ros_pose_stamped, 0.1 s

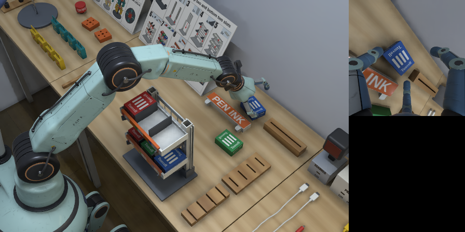R 684 -196 924, 56 -12 -82, 23 -93 29, 104, tips 0 -61 147, 52 30 147, -52 30 147. Base. Camera -137 -778 2062, 38 48 -79, 77 -63 -1
pose: {position: {x: 0.6845, y: -0.1962, z: 0.9240}, orientation: {x: 0.943, y: 0.151, z: 0.278, w: 0.107}}
gripper: {position: 0.1044}
thumb: {thumb_x: 0.0000, thumb_y: -0.0607, thumb_z: 0.1470}
index: {index_x: 0.0523, index_y: 0.0298, index_z: 0.1467}
middle: {middle_x: -0.0517, middle_y: 0.0299, middle_z: 0.1466}
base: {forward: 0.0000, left: 0.0000, turn_left: 0.000}

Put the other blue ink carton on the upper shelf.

pose: {position: {x: 0.6960, y: -0.1979, z: 0.9060}, orientation: {x: 0.942, y: 0.151, z: 0.279, w: 0.108}}
gripper: {position: 0.1045}
thumb: {thumb_x: 0.0000, thumb_y: -0.0606, thumb_z: 0.1470}
index: {index_x: 0.0528, index_y: 0.0298, index_z: 0.1470}
middle: {middle_x: -0.0520, middle_y: 0.0300, middle_z: 0.1466}
base: {forward: -0.0001, left: 0.0001, turn_left: 0.000}
